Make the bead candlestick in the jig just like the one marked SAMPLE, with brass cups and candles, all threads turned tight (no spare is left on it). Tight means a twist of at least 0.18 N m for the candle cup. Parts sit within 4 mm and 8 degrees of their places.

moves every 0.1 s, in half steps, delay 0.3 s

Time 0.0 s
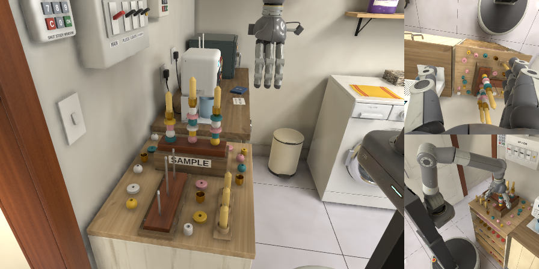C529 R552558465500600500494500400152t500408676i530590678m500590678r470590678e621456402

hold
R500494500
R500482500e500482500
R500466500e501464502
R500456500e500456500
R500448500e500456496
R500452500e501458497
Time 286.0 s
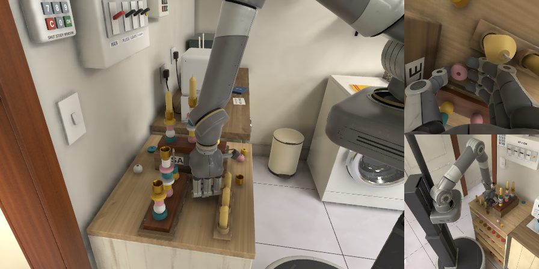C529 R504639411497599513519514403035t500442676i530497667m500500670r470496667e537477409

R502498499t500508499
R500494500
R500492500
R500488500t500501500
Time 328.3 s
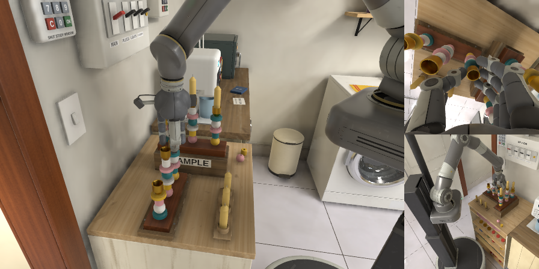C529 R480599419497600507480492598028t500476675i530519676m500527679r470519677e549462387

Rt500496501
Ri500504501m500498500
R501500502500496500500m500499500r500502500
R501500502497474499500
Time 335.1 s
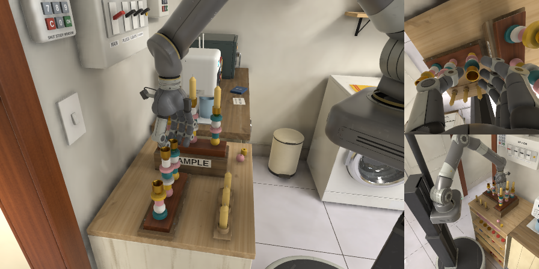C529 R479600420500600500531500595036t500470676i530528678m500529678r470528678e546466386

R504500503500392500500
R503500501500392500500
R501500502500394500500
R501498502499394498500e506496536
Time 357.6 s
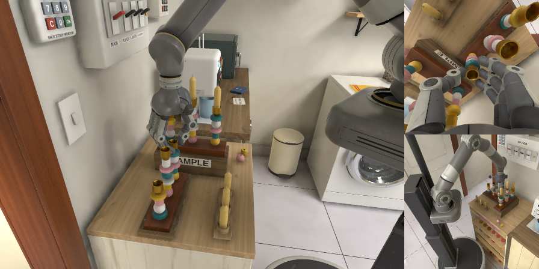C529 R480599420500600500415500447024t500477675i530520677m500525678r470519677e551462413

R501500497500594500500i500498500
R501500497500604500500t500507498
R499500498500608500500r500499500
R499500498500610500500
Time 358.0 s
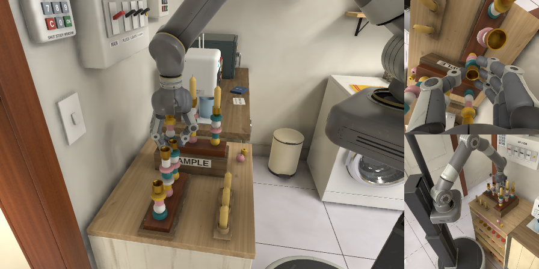C529 R480599420500600499400500507024t500478675i530517677m500524679r470517677e550461408

R499500498502608499500e491506450
R499500498502608499500
R499500498500608500500t500506498
R498500501500608500500t500505499
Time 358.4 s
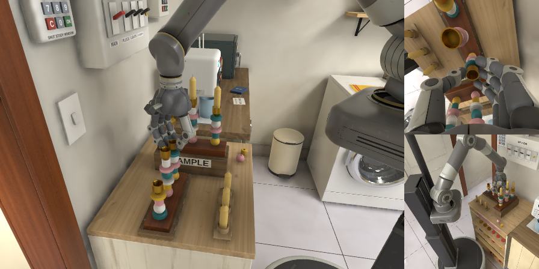C529 R480599420500600500431500572024t500478675i530516677m500524679r470516677e548462398

R498500501500608500500i500501500m500492498r500501500
R498500501500608500500t500504499
R500500500500608500500
R498500501500608500500t500503499m500493498
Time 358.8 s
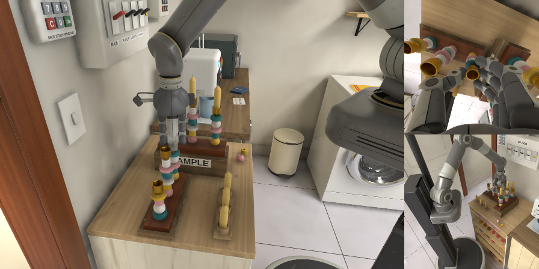C529 R480599420500600500509500600024t500477675i530516677m500524679r470516677e547464389

R498500501500608500500r500501500e490524447
R500500500502600499500i500501500
R500500500502582499500
R498500501500556500500
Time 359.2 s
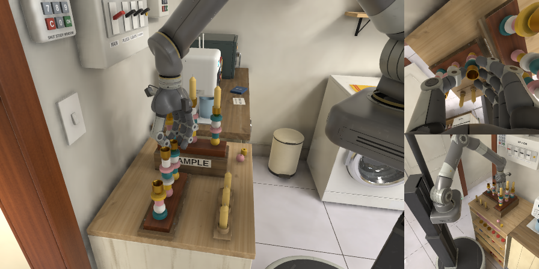C529 R479599420500600499580501560024t500477675i530517677m500524679r470517677e545469378

R500500500500524500500t500505498m500492497r500499500
R500500500i500499500m500492498
R500500500500500500500
Rt500505498m500491498
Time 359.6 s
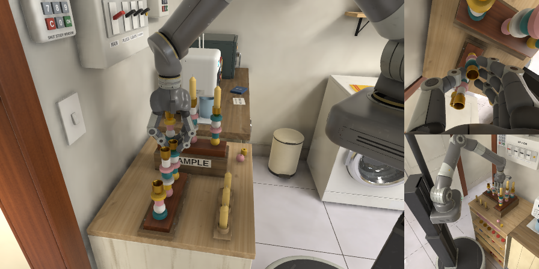C529 R479599420500600500598500520024t500477675i530518677m500524679r470518677e543472372

Rt500503499m500495499
Rt500500501i500501500m500499500
Rt500498500i500502500m500501500r500502500
Rt500497500i500504500m500503500r500504500
Rt500496499i500505500m500504499r500505500
Rt500494500i500508500m500505499r500508500
Ri500507501m500502499r500508501
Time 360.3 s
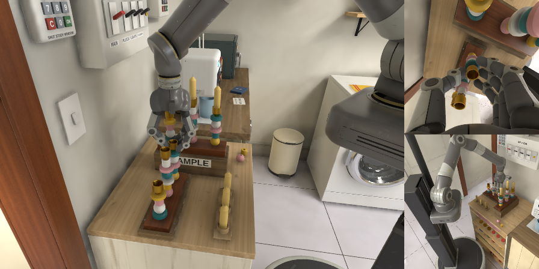C529 R479599420500600500598500520027t500476676i530518677m500526679r470518677e543472372

Ri500506501
Rm500499500r500504501
hold
R500500500500484500500
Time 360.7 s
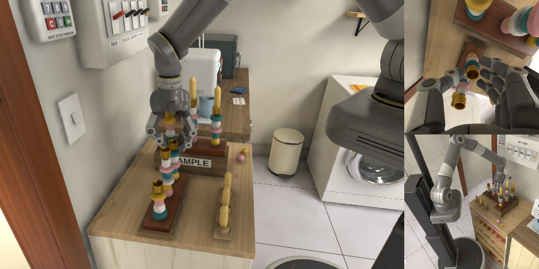C529 R479599420500600500598500520036t500471675i530527677m500529678r470527678e543472372

R500500500500454500500
R502498499500426500500
R502498499500406500500
R502498499498396501500
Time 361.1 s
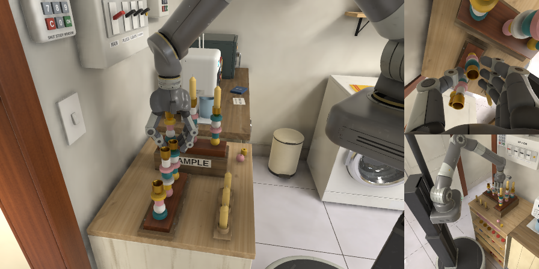C529 R479599420500600500590500543036t500470675i530528678m500529678r470528678e544471375

R502500499498392501500
R503500501500392500500
R504498500500392500500
R502498499500392500500
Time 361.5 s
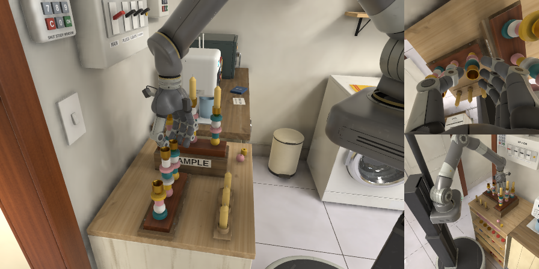C529 R479599420500600500541500591036t500470675i530528678m500529678r470528678e546466385

R503500501500392500500
R503500501500394500500
R503500501499392498500
R501498502499392498500
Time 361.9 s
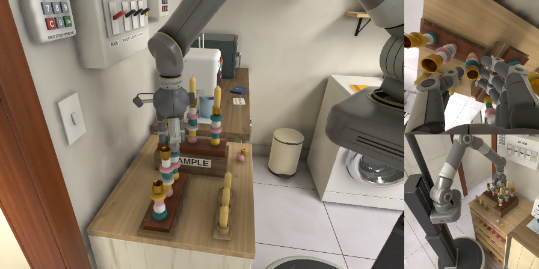C529 R480599420500600500449500586036t500470675i530528678m500529678r470528678e548462394

R501498502498392501500
R501500502498392501500
R502500504500394500500e506502536
R499500503500402500500
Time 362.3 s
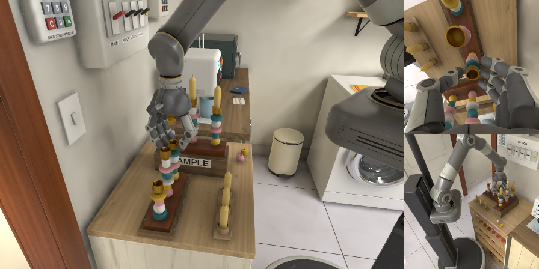C529 R480599420500600500402500519036t500470675i530528678m500529678r470528678e550461404

R500500500500416500500
R501500502500444500500
R501500502500476500500
hold
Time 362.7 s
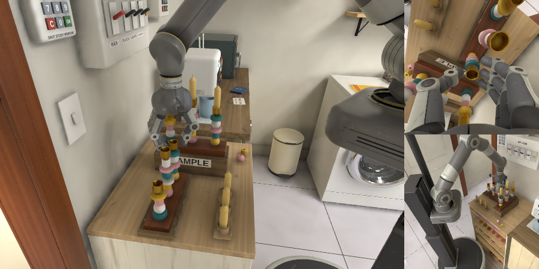C529 R480599420500600500410500456036t500470675i530528678m500529678r470528678e551461412

hold
hold
Rt500504500i500496500m500495500r500495500
hold
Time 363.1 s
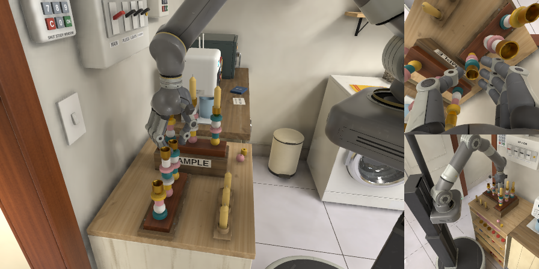C529 R480599420500600500416500446036t500470675i530528678m500529678r470528678e551461413

Rm500495500
Rt500504500i500496500m500495500r500496500
Rt500499500i500501500m500499499r500501500
Rt500502500i500501500m500498499r500499500
Rt500504498i500499499m500497498r500498499
Rt500503499i500499500m500497499r500499499
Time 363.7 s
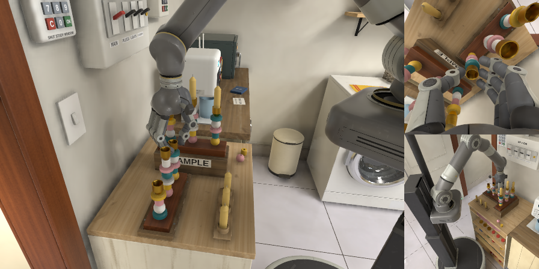C529 R480599420500600500416500446028t500474676i530524678m500525678r470523678e551461413

R502500499499516498500t500503499i500498500r500498499
R502500499499546498500m500496499r500499500
R502500499500574500500
R500500500500594500500t500503499i500499500m500495499r500499500
R500500500500606500500t500504499r500499500
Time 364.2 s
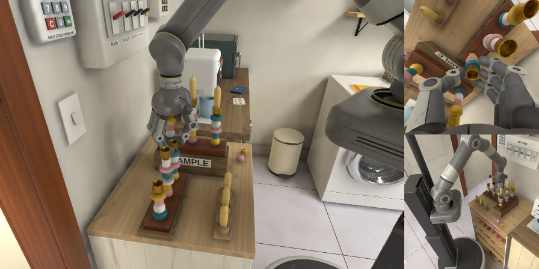C529 R480599420500600499408500461026t500476675i530522677m500525678r470521677e551461412

R502500499502608499500t500505499i500498500m500494499r500498500
R501500497502608499500t500506499m500494499
R498500496500608500500t500506498i500498499m500493498e492504452
R499500498500608500500t500506498i500497499m500491498r500497499
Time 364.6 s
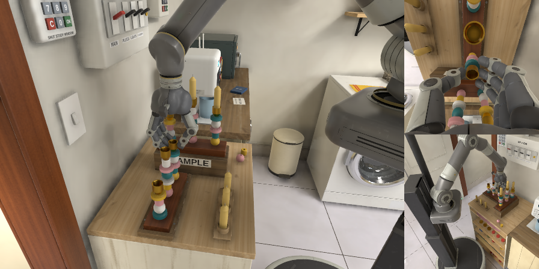C529 R480599420500600500412500547025t500477675i530521677m500525678r470520677e549461403

R497500499500608500500t500506498
R497500499500608500500
R498500501502608499500
R498500501502608499500
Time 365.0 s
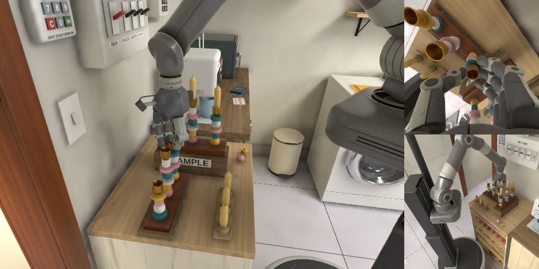C529 R480599420500600499467501595024t500478675i530519677m500525678r470518677e547463394

R498500501500606500500t500507498
R498500501500606500500
R499500503502608499500
R499500503502600499500
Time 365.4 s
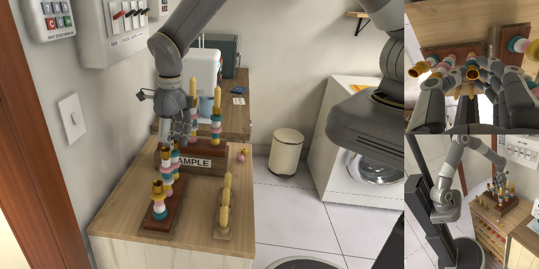C529 R480599420500600499557501582024t500478675i530518676m500524678r470517676e545466384

R499500503501584502500
R501500502501556502500
R500500500500524500500
hold
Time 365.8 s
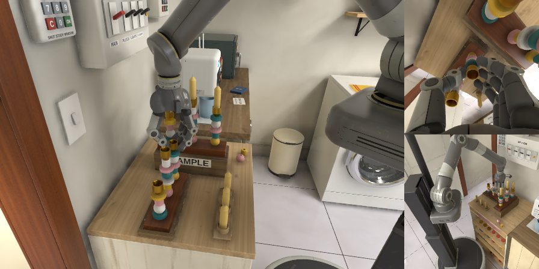C529 R479599420500600500597500525024t500478675i530518676m500525679r470517676e544471375

hold
Rt500505499m500492498
Rt500502499m500497499
Rt500499500i500501500m500501500r500501500
Rt500498500i500502500m500502500r500502500
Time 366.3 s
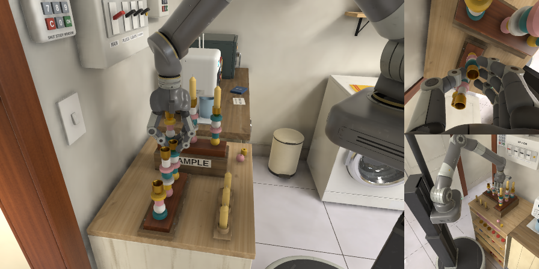C529 R479599420500600500598500519024t500478675i530518676m500525679r470517676e544472373

Rt500497500i500504500m500503500r500504500
Rt500496500i500505500m500504500r500505500
Rt500494500i500507501r500508501
Ri500506501m500501499r500507501
Ri500505501r500506501
Ri500503501r500504501
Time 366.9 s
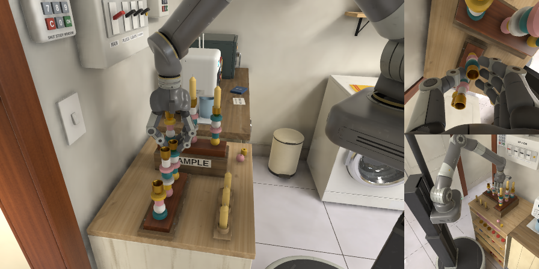C529 R479599420500600500598500519033t500473675i530523677m500529679r470522676e544472373

R501500502500494500500t500499501
R503500501500470500500
R502498499500440500500
R502498499500416500500
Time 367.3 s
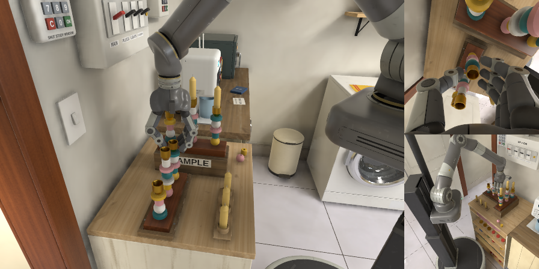C529 R479599420500600500598500521036t500470675i530528678m500529678r470528678e544471374

R500498500500400500500
R502500499500392500500e507482539
R502498499498392501500
R502498499498392501500
